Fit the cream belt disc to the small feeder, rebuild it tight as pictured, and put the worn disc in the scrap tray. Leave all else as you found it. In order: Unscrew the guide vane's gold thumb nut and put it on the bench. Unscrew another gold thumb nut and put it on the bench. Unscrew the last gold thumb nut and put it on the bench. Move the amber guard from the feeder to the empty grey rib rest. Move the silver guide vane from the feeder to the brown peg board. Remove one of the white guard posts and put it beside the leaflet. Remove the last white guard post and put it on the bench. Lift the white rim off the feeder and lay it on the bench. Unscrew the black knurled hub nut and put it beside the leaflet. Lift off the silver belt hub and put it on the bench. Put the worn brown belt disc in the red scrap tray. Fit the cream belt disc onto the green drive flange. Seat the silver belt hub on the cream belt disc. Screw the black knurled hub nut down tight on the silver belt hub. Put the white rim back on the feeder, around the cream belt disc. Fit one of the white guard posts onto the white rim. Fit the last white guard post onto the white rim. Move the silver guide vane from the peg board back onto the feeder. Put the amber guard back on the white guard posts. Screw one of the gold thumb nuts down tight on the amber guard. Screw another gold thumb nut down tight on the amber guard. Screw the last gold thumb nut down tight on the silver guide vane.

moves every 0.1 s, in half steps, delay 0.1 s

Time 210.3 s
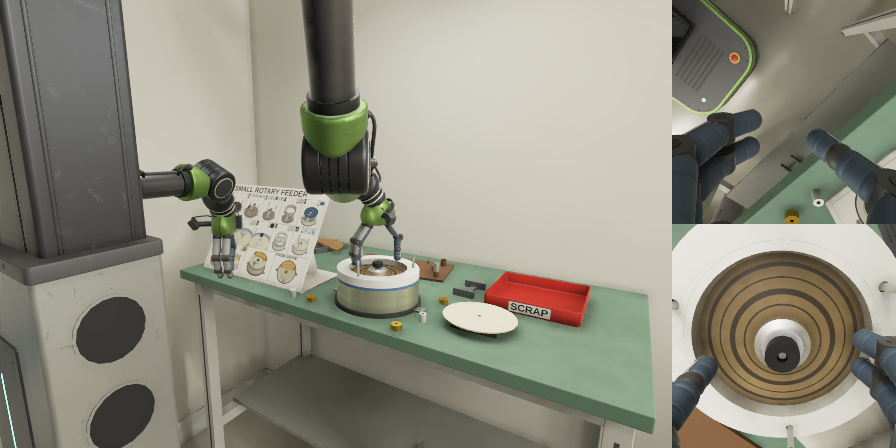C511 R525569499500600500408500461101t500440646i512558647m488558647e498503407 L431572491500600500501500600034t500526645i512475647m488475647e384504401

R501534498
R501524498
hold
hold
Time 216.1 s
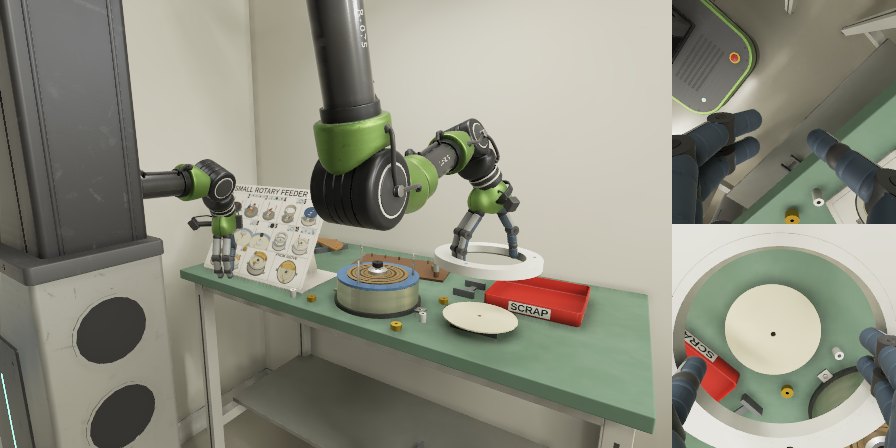C511 R578553449499600500403499475115t500431647i512564649m488564649e505510381 L431572491500600500501500600034t500526645i512475647m488475647e384504401

R615502386498512499500
R615506388498512499500
R607516392499512498500
R590538410
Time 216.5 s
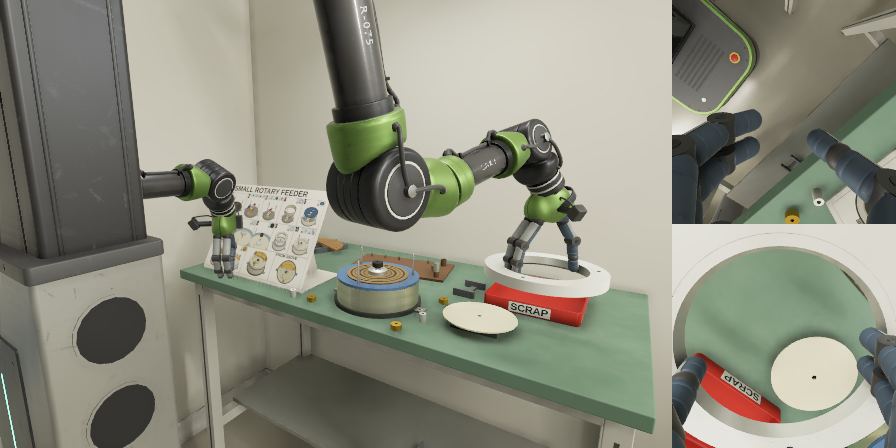C511 R597554431498600499402498482115t500431647i512564649m488564649e511510379 L431572491500600500501500600034t500526645i512475647m488475647e384504401

R569560429501506498500
R540580456
R521588477
R507590492
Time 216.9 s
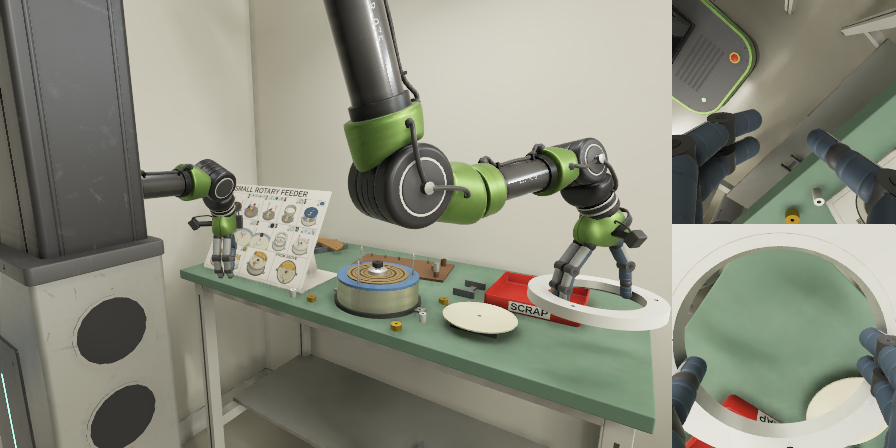C511 R611563417498600499401498486115t500431647i512564649m488564649e516508378 L431572491500600500501500600034t500526645i512475647m488475647e384504401

R499590498
R496588501
R496584501
R498570501
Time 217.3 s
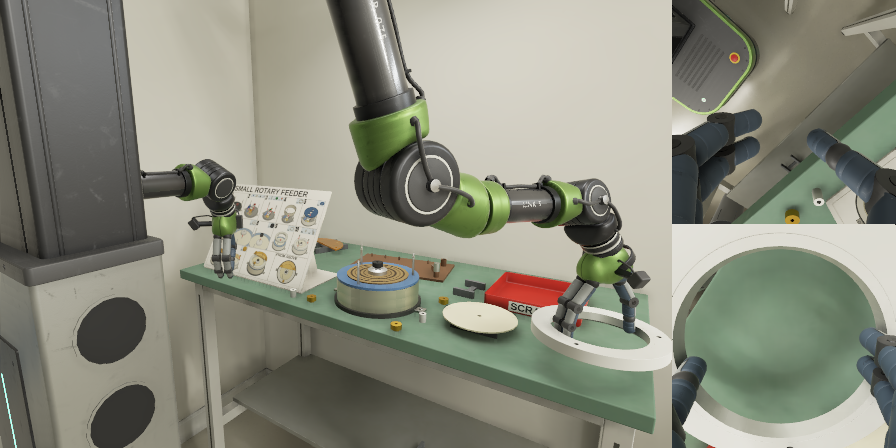C511 R612579416499600499401498486115t500431647i512564649m488564649e518508378 L431572491500600500501500600034t500526645i512475647m488475647e384504401

R498552501
R496534499
R496522499
R498512499
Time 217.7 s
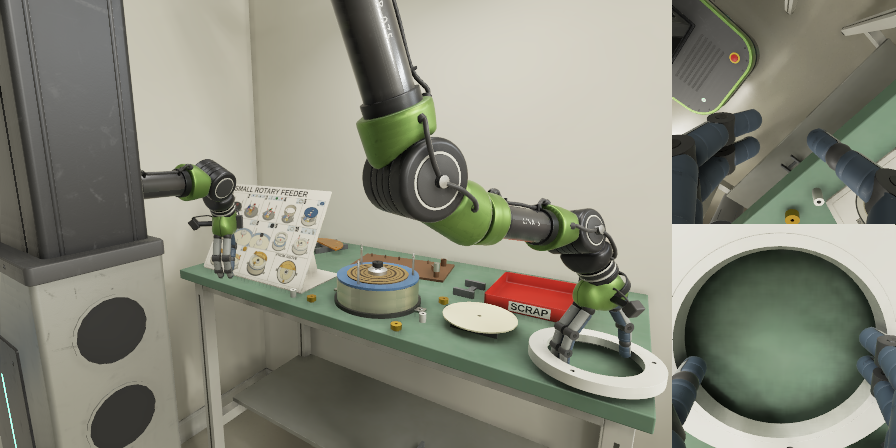C511 R612590416499600499401499486115t500431647i512564649m488564649e521507380 L431572491500600500501500600034t500526645i512475647m488475647e384504401

hold
hold
hold
R496496499t500494498i500501498m500502498 L535494502500508500500
Rt500509499i500494498m500494498 L574488505500516500500
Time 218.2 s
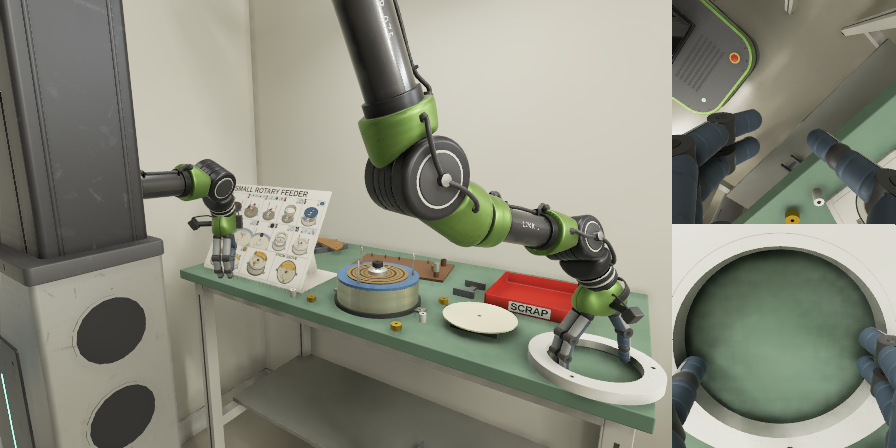C511 R612592416499600500401499486115t500431647i512564649m488564649e522506380 L431572491500600500501500600034t500526645i512475647m488475647e384504401

Ri500493498m500494498 L616482510498524499500
R498496499t500510499i500492499m500493499 L640478513498528499500
R498500499t500503499i500496499 L655478513498532499500
R498496499t500504500i500498500 L661476513498532499500
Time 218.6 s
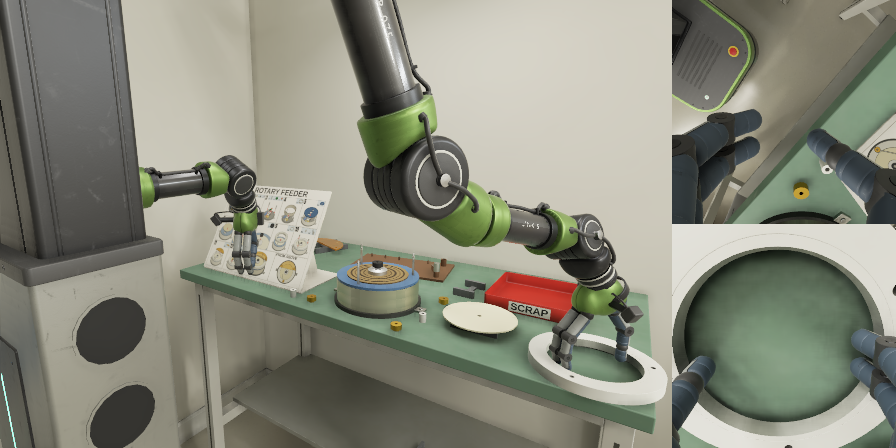C511 R612592416499600499401499486100t500440646i512556647m488557647e521507380 L447570492499600500513501599034t500526645i512475647m488475647e385508413

R498478499t500510501i500493501m500493501 L664474511496534499500
R499458498500502500500t500528500i500479500m500479500 L662474511496534499500
R499442498500512500500t500501500i500501500m500501500 L661474513496534499500
R498440499500526500500t500492499 L659474512498534499500
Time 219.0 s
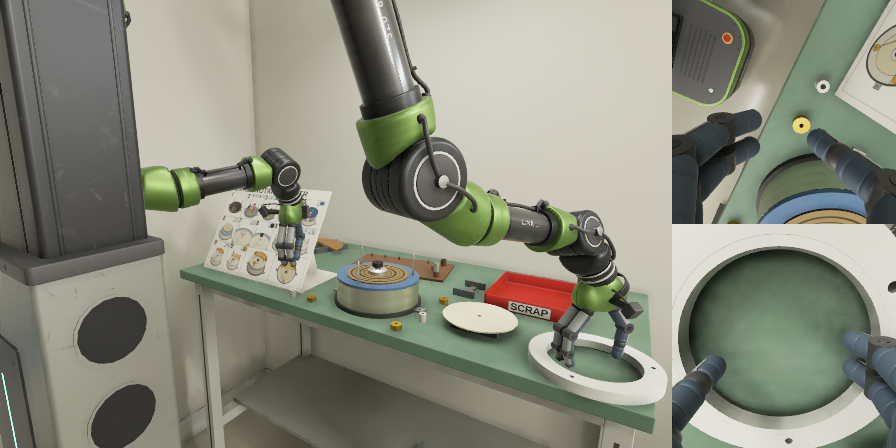C511 R612589417499600499401499486078t500452646i512547647m488548647e520507379 L475566495499600498531502595034t500526645i512475647m488475647e399512429

R498454501500548500500m500511499 L661474513498534499500
R498474501500570500500 L659474512498532499500
R498488501500586500500 L657474514496532499500
R498492499498592499500 L647480513498532499500
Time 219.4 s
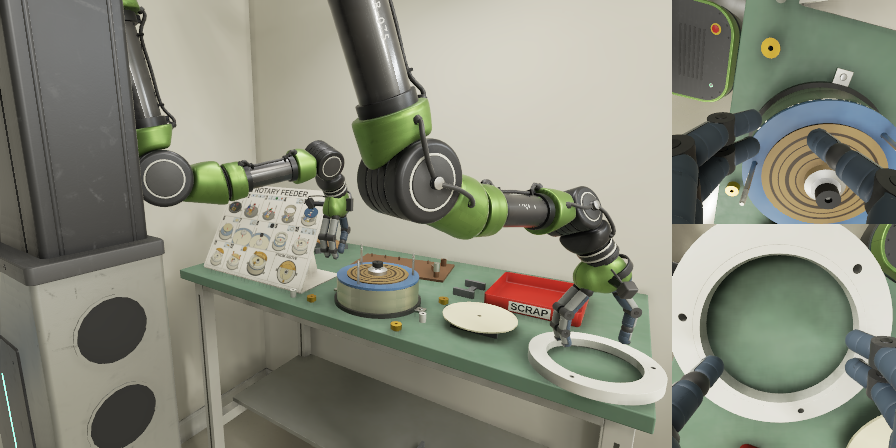C511 R612581417499600500400499509092t500445645i512554647m488554647e520507380 L502562497497600497549503587034t500526645i512475647m488475647e419511441

R500492500498594499500 L614500509498524499500
R498492499498594499500 L576520504498516499500
R498490499500594500500 L537524501
R498490501500592500500
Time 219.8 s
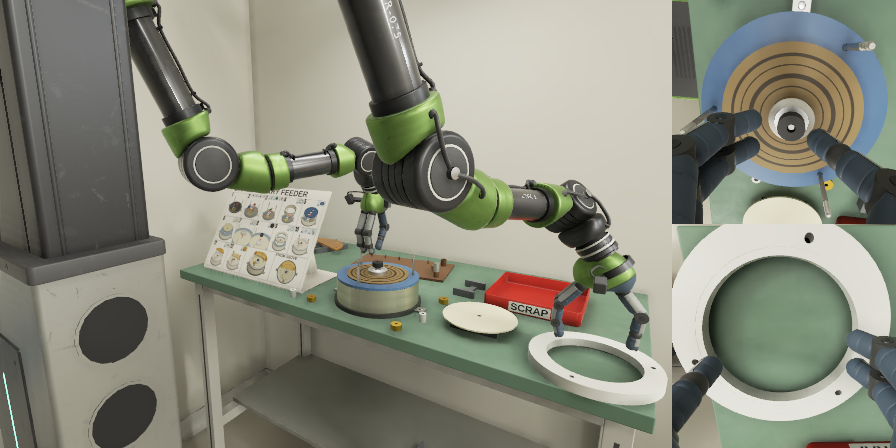C511 R612581417499600500419499559093t500444645i512554647m488555646e525504385 L523561499496600496562505578034t500526645i512475647m488475647e437505449

R498490499498592499500
R498490499498594501500 L496500501501500498500
R498490499499600502500
R498488499500606500500
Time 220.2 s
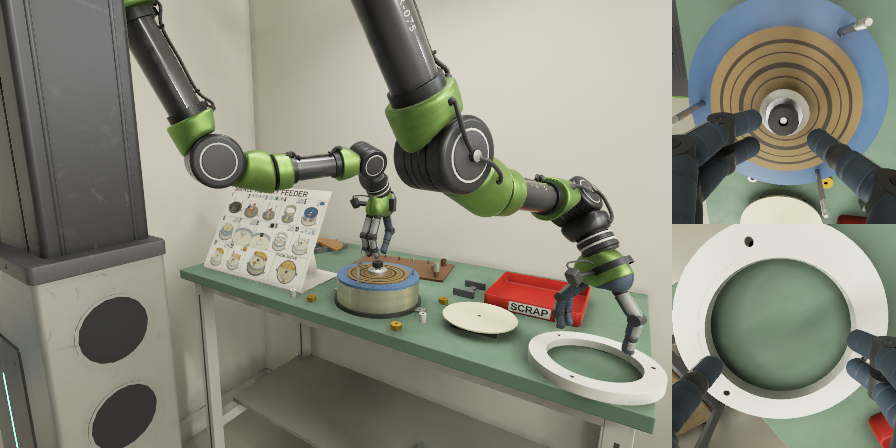C511 R612580417499600501461499592093t500444645i512554647m488555646e534499390 L525563499497600496563505578034t500526645i512475647m488475647e438504449

R498488499500614500500
R498486499499620502500
R496486499499626502500
R496486499499628502500
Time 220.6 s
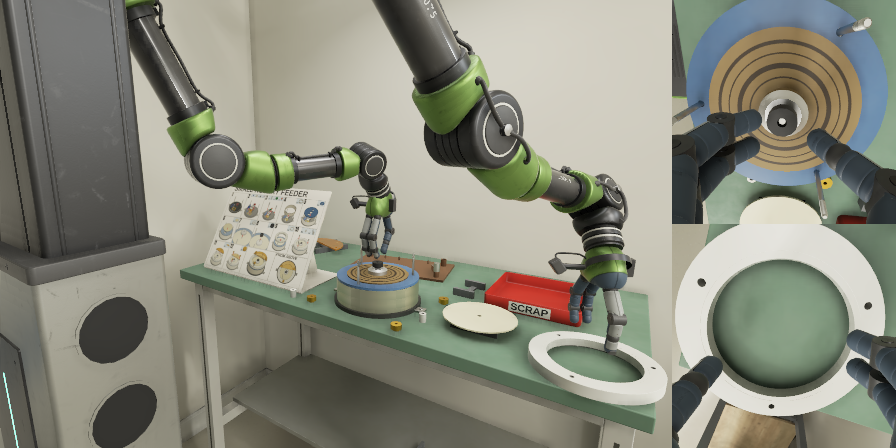C511 R612578417500600501524499597093t500444645i512554647m488555646e545491395 L525563500497600496563505578034t500526645i512475647m488475647e438504449

R496486499499628502500
R496486499499628502500
R496486499499628502500
R494486498500628500500
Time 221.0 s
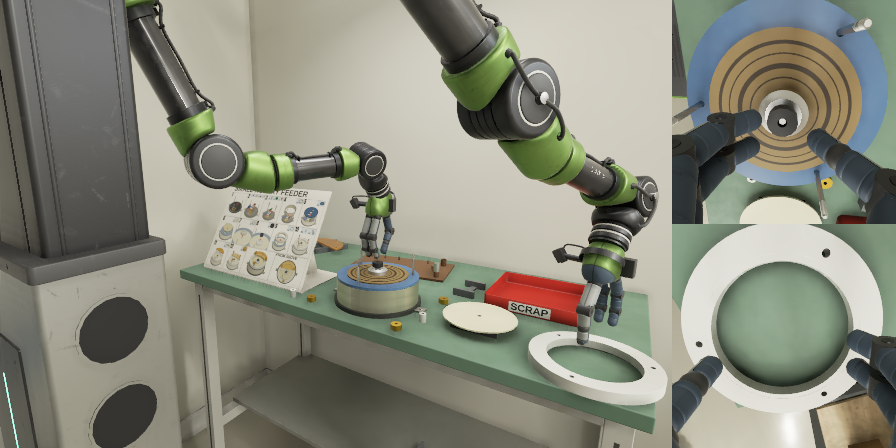C511 R613577417501600501584499555093t500444645i512554647m488555646e556482395 L525563500497600496563505578034t500526645i512475647m488475647e438504449

R495486496500628500500
R494486498502628501500
R496486499502630501500
R496488499502630501500
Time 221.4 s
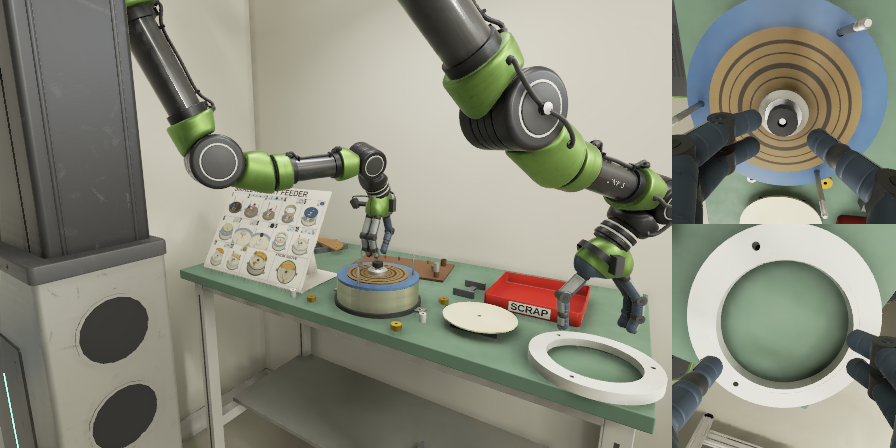C511 R613575417501600500599499484093t500444645i512554647m488555646e553487388 L525563500497600496563505578034t500526645i512475647m488475647e438504449

R496488499502628501500
R496488499502628501500
R496488501502622501500
R496490501502610501500
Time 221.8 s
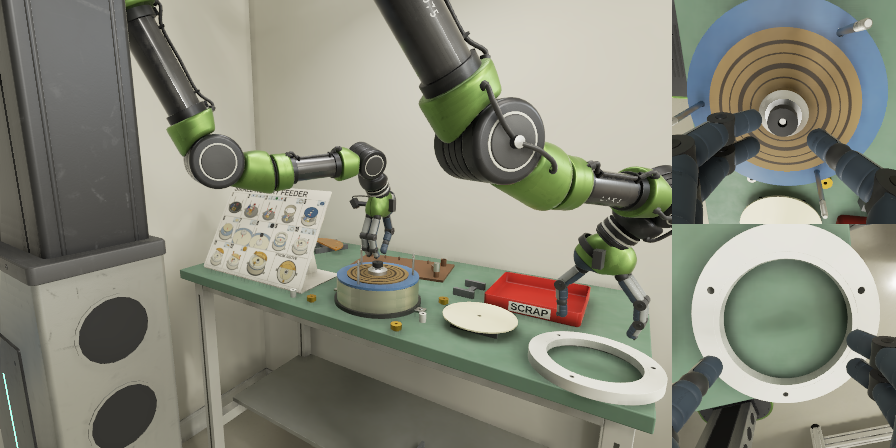C511 R613573417500600499561499421093t500444645i512554647m488555646e542497380 L525563500497600496563505578034t500526645i512475647m488475647e438504449

R496492501502576499500
hold
R496496501501514498500
hold
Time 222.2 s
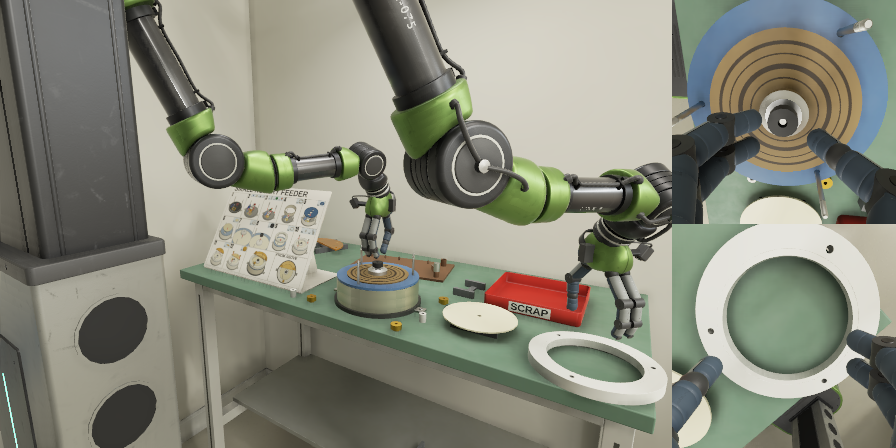C511 R612572417500600500515500401093t500444645i512554647m488555646e533503377 L525563500497600496563505578034t500526645i512475647m488475647e438504449

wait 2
R496498499
hold
R494498498
L496498501
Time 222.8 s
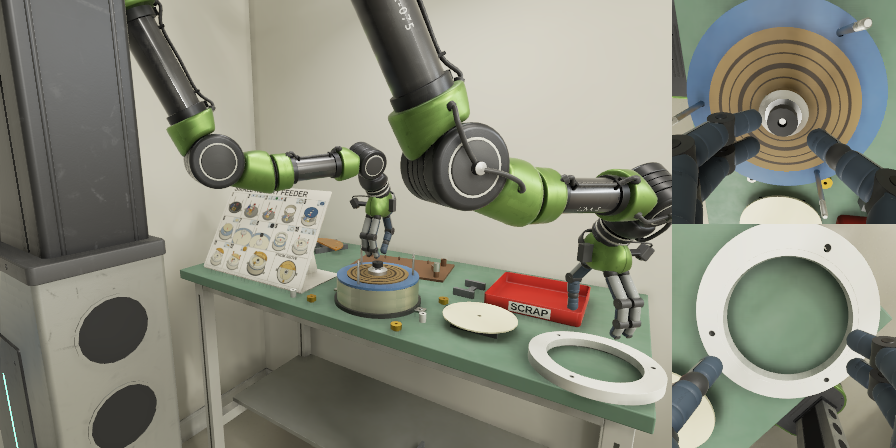C511 R612572417500600500514500401093t500444645i512554647m488555646e532503377 L525563500497600496563505578034t500526645i512475647m488475647e438504449

hold
hold
L496498499
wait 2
L497512497
L497526497
